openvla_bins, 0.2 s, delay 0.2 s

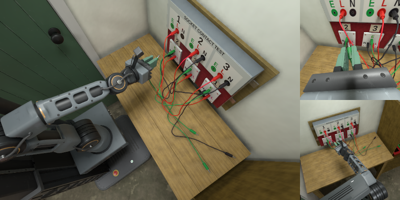R 9 -157 602, 70 -54 47, 71 59 -38, 12. Base. Camera 1541, -7 -36 -93

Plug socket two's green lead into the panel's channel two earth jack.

162 115 113 124 116 160 1 128 128 128
